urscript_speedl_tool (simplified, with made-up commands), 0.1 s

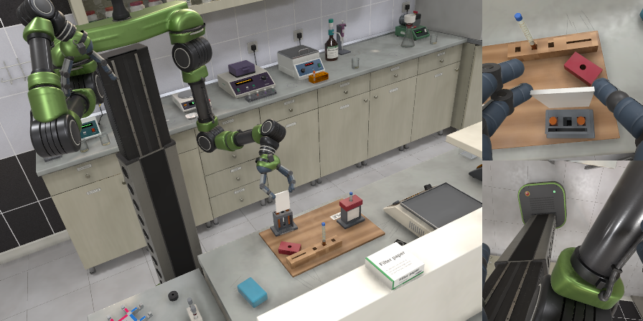R -511 368 1163, 4 100 -5, -79 0 -62, 126, tips 0 -75 146, 12 74 147, -12 74 147. L 33 867 1194, 31 67 -68, -95 17 -27, 55, tips 0 35 146, 12 -41 147, -12 -33 148. Base. Camera 1995, -7 51 86, 99 13 0

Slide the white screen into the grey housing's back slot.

right: speedl(in_tool([0.000, 0.000, 0.000, 0.00, 0.00, 0.00]), a=5)
right: rq_move(0)
right: set_thumb([0.000, 0.000, 0.000])
right: set_index([0.000, 0.000, 0.000])
right: set_middle([0.000, 0.000, 0.000])
left: speedl(in_tool([-0.056, -0.006, -0.030, -0.04, 0.01, 0.02]), a=5)
left: rq_move(174)
left: set_thumb([0.000, 0.000, 0.000])
left: set_index([0.000, 0.000, 0.000])
left: set_middle([0.000, 0.000, 0.000])
set_base([0.000, 0.000, 0.00])
